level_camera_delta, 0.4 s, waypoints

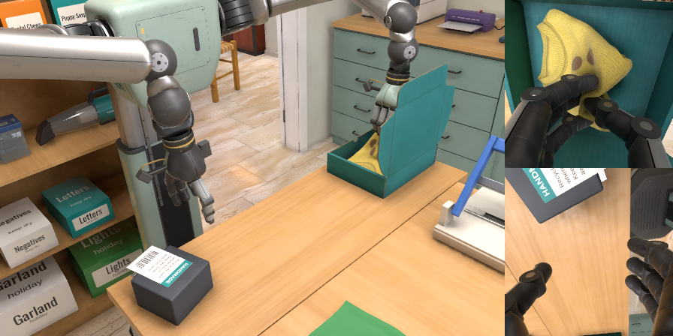R -154 541 745, 7 100 6, -58 0 81, 80, tips 0 -49 145, 23 48 147, 0 48 147, -23 48 147. L 338 594 1109, -11 99 -9, 76 14 63, 0, tips 0 4 141, 23 0 143, 0 -13 148, -23 0 142. Base. Camera 706, -4 52 85, 100 7 0

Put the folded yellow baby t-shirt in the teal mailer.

R500500500500500500501t500500500i500500500m500500500r500500500 L519527516506500492500t500490494i500501499m500515494r500500500 B500500500
